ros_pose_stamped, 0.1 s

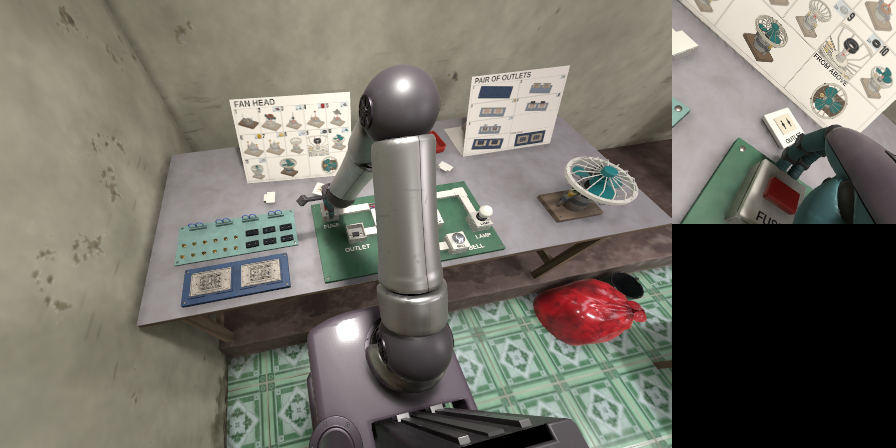R 553 52 878, 1 -1 -100, 100 -1 1, 53, tips 15 14 124, 23 81 126, 6 81 126, -10 43 56, -22 42 51. Base. Camera 12 140 1607, 54 -11 -84, -20 -98 0
pose: {position: {x: 0.5525, y: 0.0524, z: 0.8778}, orientation: {x: 0.709, y: 0.705, z: -0.001, w: 0.004}}
gripper: {position: 0.0526}
thumb: {thumb_x: 0.0152, thumb_y: 0.0137, thumb_z: 0.1243}
index: {index_x: 0.0232, index_y: 0.0813, index_z: 0.1256}
middle: {middle_x: 0.0062, middle_y: 0.0813, middle_z: 0.1258}
ring: {ring_x: -0.0099, ring_y: 0.0432, ring_z: 0.0557}
little: {little_x: -0.0219, little_y: 0.0419, little_z: 0.0507}
base: {forward: 0.0000, left: 0.0000, turn_left: 0.000}

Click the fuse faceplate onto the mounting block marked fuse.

pose: {position: {x: 0.5533, y: 0.0521, z: 0.8749}, orientation: {x: 0.709, y: 0.705, z: -0.001, w: 0.002}}
gripper: {position: 0.0376}
thumb: {thumb_x: 0.0172, thumb_y: 0.0507, thumb_z: 0.1143}
index: {index_x: 0.0222, index_y: 0.0612, index_z: 0.1226}
middle: {middle_x: 0.0062, middle_y: 0.0622, middle_z: 0.1208}
ring: {ring_x: -0.0099, ring_y: 0.0432, ring_z: 0.0567}
little: {little_x: -0.0215, little_y: 0.0417, little_z: 0.0512}
base: {forward: -0.0001, left: 0.0000, turn_left: 0.000}
